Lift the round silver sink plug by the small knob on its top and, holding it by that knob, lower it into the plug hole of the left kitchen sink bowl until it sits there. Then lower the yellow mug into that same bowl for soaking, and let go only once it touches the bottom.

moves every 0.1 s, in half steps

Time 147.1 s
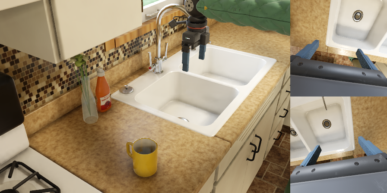C532 R615612640500600500559500580110e721564710 L541620496500600500560500580110e628557403

R504498500 L504496500
L504498500508500504500
L504500500520500513500
L506504498528500515500
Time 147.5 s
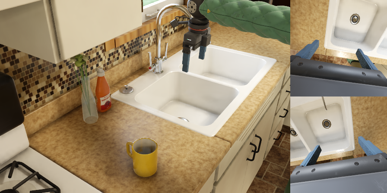C532 R615612641500600500559500580110e721564710 L541621496496600506560497580110e629565399

L506502500526500513500
R502496500e488504494 L504504504522500511500e502632492
Re488506494 L502502506520500513497
L502504508524500515500e516598498
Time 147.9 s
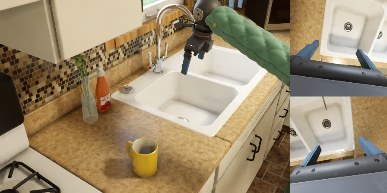C532 R615612640500600500560500580110e721564710 L540622497487596523560489579110e631601396

L502502512528500517493
L498512512522500513500
L492526516512500506494
L485526522
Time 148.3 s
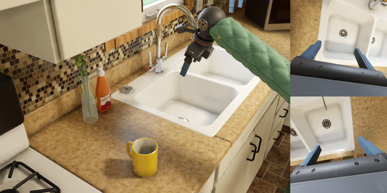C532 R615612640500600500560500580110e721564710 L538625500479591537561483577097e635617396

R502498502 L483524524
L483520524
L485516522
L487518522
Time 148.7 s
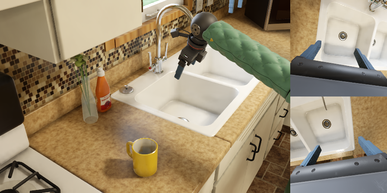C532 R615612641500600500560500580110e721564710 L534630505480591537561483577097e632609397

R504496498 L486516516500500502492e478462511
L482516515e475492519
L479514519502500502500e471546535
L479512523e469584547
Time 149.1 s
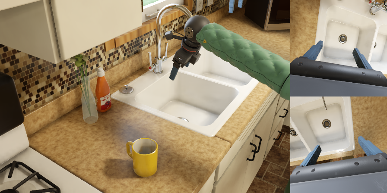C532 R615612640500600500560500580110e721564710 L528634510479590537562483577089e628604399

L479516525
L479514523
L477512523498500498495
L473516525490500492500e451594589
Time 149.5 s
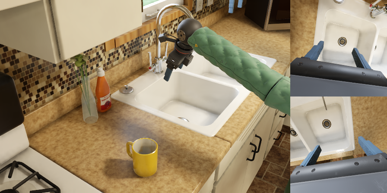C532 R615612640500600500560500580110e721564710 L524638514479590537561482577084e623617407

L467520531484502486495e436608620
L461524535479502481500e430596640
L457522533477502479500e430554634
R504496500 L457520533473502477496
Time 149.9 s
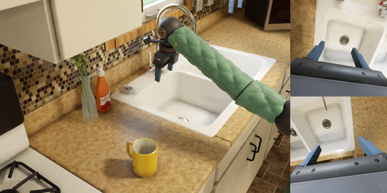C532 R615612640500600500559500580110e721564710 L515643521492596525561485578079e611634430

L459516527471500477500
L461512527471500475495
L461512527473502475500
L461514529473502477495e443456612
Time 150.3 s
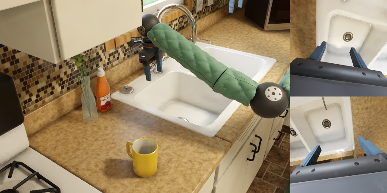C532 R615612641500600500560500580110e721564710 L506647527510599505559490580070e599631453

L457516531475502479500e445430602
L445516536484500492493e451424593
L428522550498500510500e463444589
L418528560505500522494e473470593
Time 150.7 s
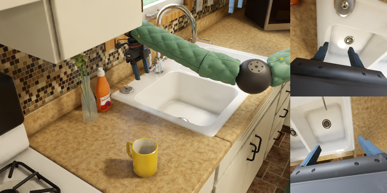C532 R615612640500600500560500580110e721564710 L491652537515599494559496580052e590618469

R504496500 L414530563509500526500
L424530560509500524500
L443524544507500518500
L467514527506500512500
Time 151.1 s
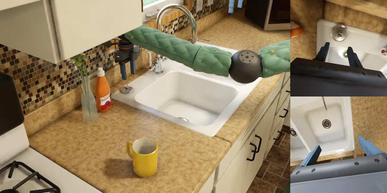C532 R615612641500600500559500580110e721563710 L478658546503600499560499580052e587616483

L488504512
L502500502500500504497
L504496498500500502500
hold
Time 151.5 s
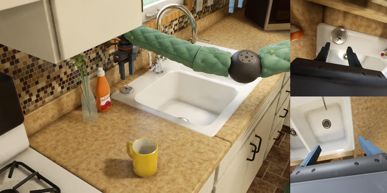C532 R615612640500600500560500580110e721563710 L476659548500600500560500580049e587616484

hold
L504498502
hold
hold
hold
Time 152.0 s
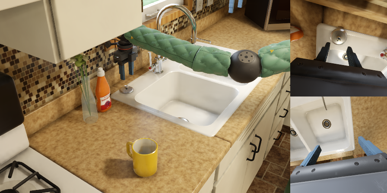C532 R615612641500600500560500580110e721563710 L476659548500600500560500580049e587616485

L500510502500500500497
L496528504
L496550506
L496560504500500500496
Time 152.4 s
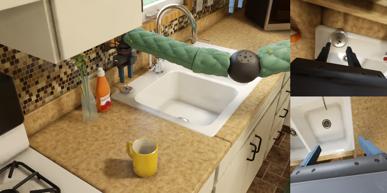C532 R615612640500600500560500580110e721563710 L475665549500600500560500580046e587618487

L498550504
L502532500
L504514498
hold
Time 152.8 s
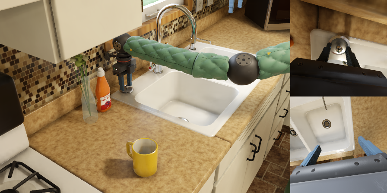C532 R615612640500600500560500580110e721563710 L474674549500600500560500580042e587621489

hold
hold
L504494502500500502460
L504494500500500502460
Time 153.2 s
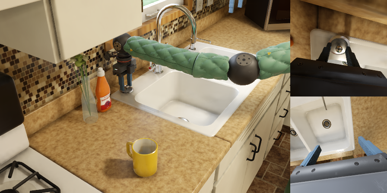C532 R615612641500600500560500580110e721563710 L474673549500600500560500580042e587621489

L504496498500500500460
L504496498500500500466
hold
hold
L506494500
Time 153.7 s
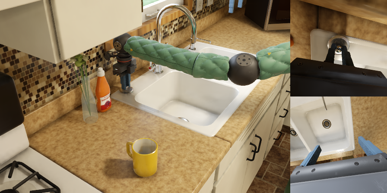C532 R615612640500600500560500580110e721563710 L474673549500600500560500580019e587621489

L506482500
L510468500
L524456499
L544456497e503498476
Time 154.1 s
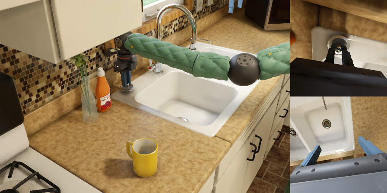C532 R615612640500600500560500580110e721563710 L475670549500600500560500580019e587621486

L570474494e509514450
L592494493e518526433
L602512493
L604518493
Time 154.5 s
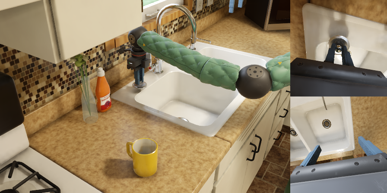C532 R615612640500600500560500580110e721563710 L492667548499600500560501580019e592625468

L604528493
L602538493
L596548495
L590558495
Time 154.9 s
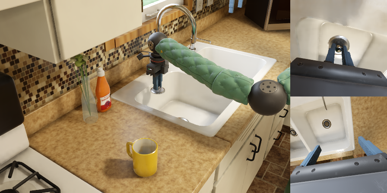C532 R615612640500600500560500580110e721564710 L512675546499600500560501580019e598630452

L582568494
L576576494
L568576496
L558570496
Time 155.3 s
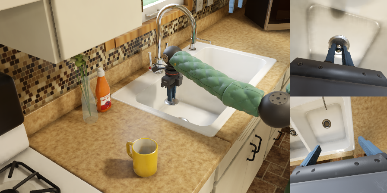C532 R615612640500600500560500580110e721564710 L528690545499600500560501580019e604636443

L542550497e510518494
L530532499
L516514500
hold
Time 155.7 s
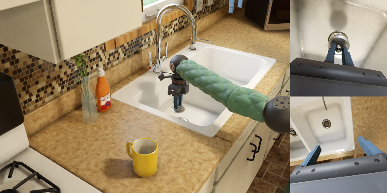C532 R615612640500600500560500580110e721564710 L534699545500600500560500580019e606637440

L502496500
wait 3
L504494500
L504492500
L504492500
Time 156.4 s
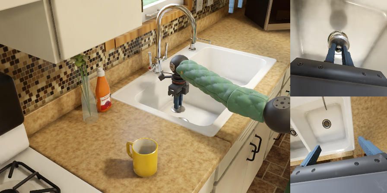C532 R615612640500600500560500580110e721564710 L534698545500600500560500580019e606637440

hold
hold
L506508496
L510524494
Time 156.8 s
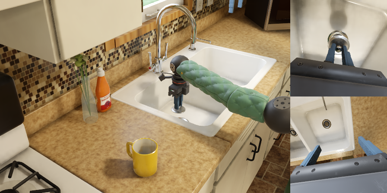C532 R615612641500600500560500580110e721564710 L535700544500600500560500580019e607637440

L514546490
L516562488
L512560492
L508548496
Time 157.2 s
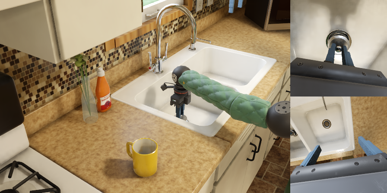C532 R615612640500600500560500580110e721564710 L537711543500600500560500580019e609641439

L504532500
L504520500
L502512500
L502512500
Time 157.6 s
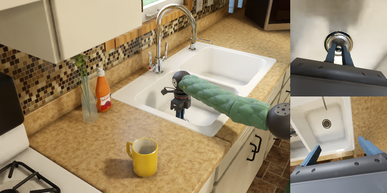C532 R615612640500600500560500580110e721564710 L537717542500600500560500580019e610643439

L502508500
hold
hold
L502502498500500500530
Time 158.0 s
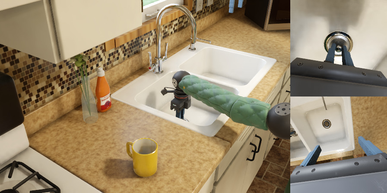C532 R615612640500600500560500580110e721564710 L537717543500600500560500580019e610643440

L502500498
hold
hold
L504492500
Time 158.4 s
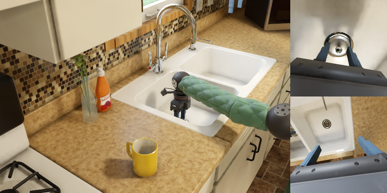C532 R615612640500600500560500580110e721564710 L537717542500600500560500580049e610643440

hold
hold
hold
hold
L502482500
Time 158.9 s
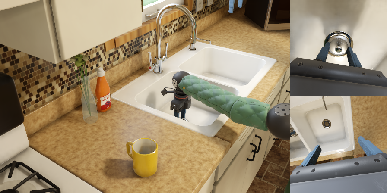C532 R615612640500600500560500580110e721564710 L537717542500600500560500580049e610643440

L502460498500500500503
L498432488
L495414478500500500508
L489400462e493456480
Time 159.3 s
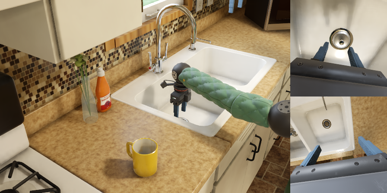C532 R615612640500600500560500580110e721564710 L536706540500600500560500580057e609639436

L486398450500500500505
L482400443
L480402441500500500505
L480406437
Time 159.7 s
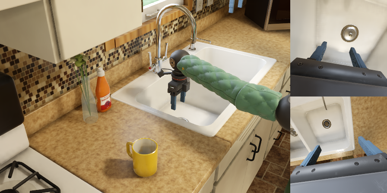C532 R615612640500600500560500580110e721564710 L532684528500600500560500580067e610627428

L478410431500500500505
L476416423
L474422419500500500506
L474432417
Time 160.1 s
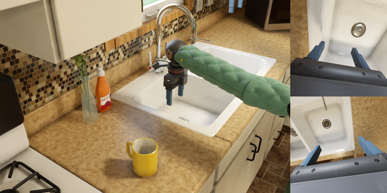C532 R615612640500600500560500580110e721564710 L526668512500600500560500580078e613617419

L473438413500500500505
L469446405
L469454401500500500505
L469462403
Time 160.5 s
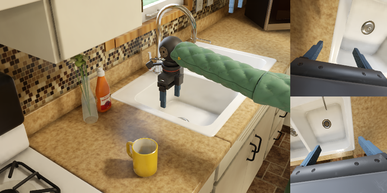C532 R615612640500600500560500580110e721564710 L519658492500600500560500580088e617608411

L467464395500500500505
L467468397
L467470399498500502505
L467470399
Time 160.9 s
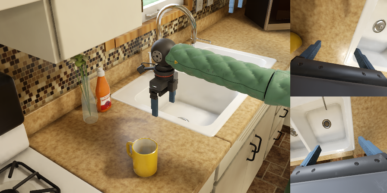C532 R615612640500600500560500580110e721564710 L512652471500600500560500580098e621602406

L467470397500500500505
L467470397
L469472399500500502505
L467474397
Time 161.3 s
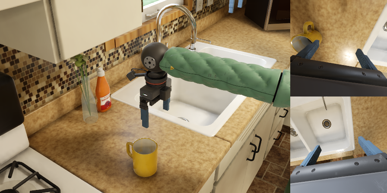C532 R615612640500600500560500580110e721564710 L504647450500600501560499580108e623598403

L467478395
L469492401498498500500
L473506409e475518525
L480516433
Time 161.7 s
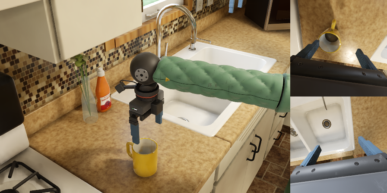C532 R615612640500600500560500580110e721564710 L498646432500600500559499580108e622597403

L487512456
L497506480
hold
hold
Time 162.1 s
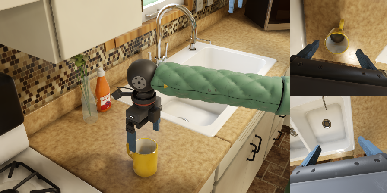C532 R615612640500600500560500580110e722564710 L496649426500600500559500580108e622598404

hold
hold
hold
L504498500
hold
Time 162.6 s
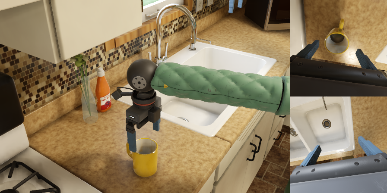C532 R615612640500600500560500580110e721564710 L496649426500600500559500580108e622598404

hold
hold
L504510496
L502528492
L500552492
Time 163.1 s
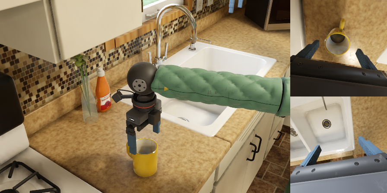C532 R615612640500600500560500580110e722564710 L496652425500600500559500580108e622598404

L500566496
L502560498
L504540498
L506514500
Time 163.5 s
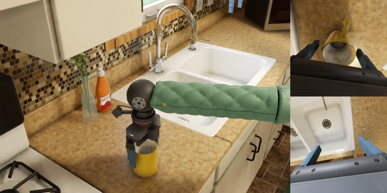C532 R615612640500600500560500580110e721564710 L495663425500600500559500580108e621601405

L506502500
hold
hold
L504496500500500500460
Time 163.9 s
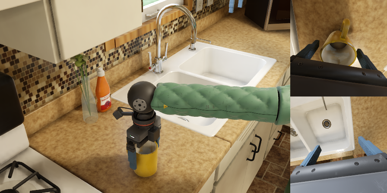C532 R615612640500600500560500580110e722564710 L495665425500600500559500580108e622601405

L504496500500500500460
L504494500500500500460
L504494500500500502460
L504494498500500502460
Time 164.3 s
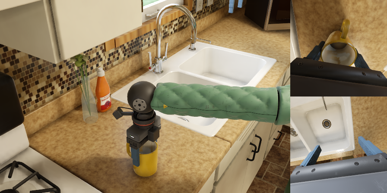C532 R615612640500600500560500580110e722564710 L495665425500600500559500580077e622601405

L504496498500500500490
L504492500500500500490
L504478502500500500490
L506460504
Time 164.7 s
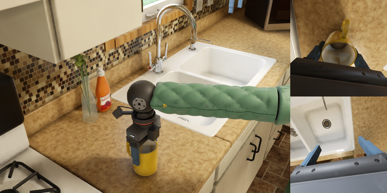C532 R615612640500600500560500580110e722564710 L495663425501600500559500580077e622601405

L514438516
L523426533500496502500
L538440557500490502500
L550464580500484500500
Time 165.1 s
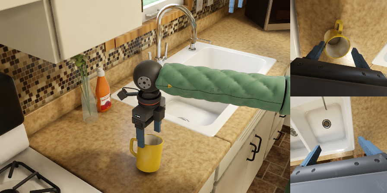C532 R615612640500600500560500580110e722564710 L501651433499600499556501583080e624596402

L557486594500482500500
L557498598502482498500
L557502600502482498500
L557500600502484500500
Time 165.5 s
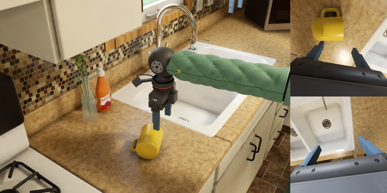C532 R615612640500600500560500580110e721564710 L510651451500600500546500589080e627593399

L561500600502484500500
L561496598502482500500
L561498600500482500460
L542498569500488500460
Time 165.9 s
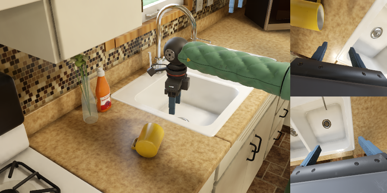C532 R615612640500600500560500580110e721564710 L524651474499600499533501594053e627593399

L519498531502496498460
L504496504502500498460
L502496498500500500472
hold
